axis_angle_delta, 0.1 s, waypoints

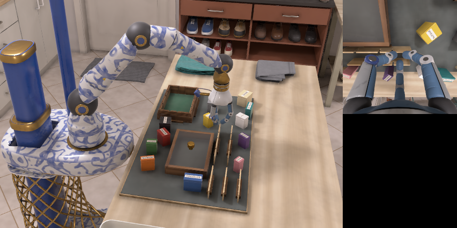R 558 163 93, 0 0 -100, 50 87 0, 15, tips 0 -16 147, 13 7 147, -13 7 147. Base. Camera 640 -1230 1038, -16 82 -55, 98 20 0

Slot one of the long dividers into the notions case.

position: -0.1 -0.1 -0.6; rotation: 0.04 -0.74 0.67 0.4; gripper: 1.6; thumb: 0.0 0.0 0.0; index: 0.1 0.1 0.0; middle: -0.1 0.1 0.0
base: 0.0 0.0 0.0
